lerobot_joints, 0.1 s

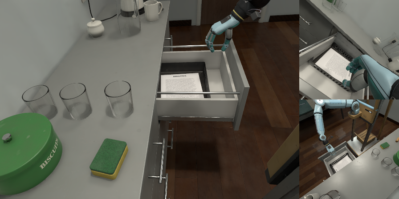R joints 16 70 51 91 -15 28 -75, 785 234 826, 1 5 -100, -8 100 5, 30, tips 14 24 125, 21 69 125, 4 69 125, -12 70 122, -28 72 109. Torso joints 655. Camera -83 382 1299, 74 15 -66, 12 -99 -10
{"j1.pos": 15.9, "j2.pos": 69.9, "j3.pos": 51.4, "j4.pos": 90.8, "j5.pos": -15.4, "j6.pos": 27.9, "j7.pos": -74.9, "grip.pos": 31, "thumb_x.pos": 14.4, "thumb_y.pos": 24.3, "thumb_z.pos": 124.9, "index_x.pos": 21.2, "index_y.pos": 69.2, "index_z.pos": 125.4, "middle_x.pos": 3.6, "middle_y.pos": 69.4, "middle_z.pos": 125.4, "ring_x.pos": -12.4, "ring_y.pos": 69.9, "ring_z.pos": 122.0, "little_x.pos": -27.5, "little_y.pos": 71.6, "little_z.pos": 109.3, "t1.pos": 654.5}

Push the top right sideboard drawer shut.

{"j1.pos": 28.6, "j2.pos": 74.4, "j3.pos": 59.5, "j4.pos": 94.4, "j5.pos": -13.9, "j6.pos": 30.6, "j7.pos": -82.5, "grip.pos": 32, "thumb_x.pos": 14.6, "thumb_y.pos": 24.0, "thumb_z.pos": 124.9, "index_x.pos": 21.2, "index_y.pos": 69.7, "index_z.pos": 125.4, "middle_x.pos": 3.6, "middle_y.pos": 69.5, "middle_z.pos": 125.4, "ring_x.pos": -12.3, "ring_y.pos": 69.9, "ring_z.pos": 122.0, "little_x.pos": -27.5, "little_y.pos": 71.7, "little_z.pos": 109.3, "t1.pos": 654.5}
